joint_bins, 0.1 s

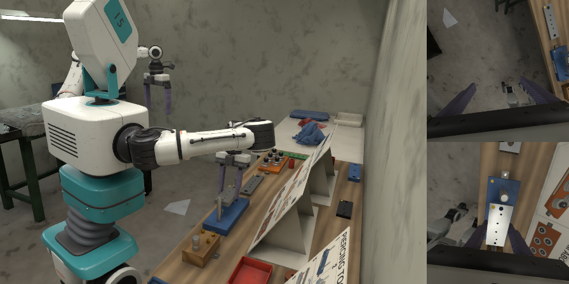R joints 98 43 -108 96 -78 86 -144, 435 -234 103, -20 -5 -98, 25 -97 0, 56. L joints 136 35 -121 82 126 -95 38, 485 233 357, 0 0 -100, 0 -100 0, 128. Torso joints 393. Base. Camera -426 -862 687, 73 60 -33, 64 -77 2

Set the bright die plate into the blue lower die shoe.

125 127 126 127 126 124 128 91 128 128 128 128 128 128 128 255 128 128 128 128
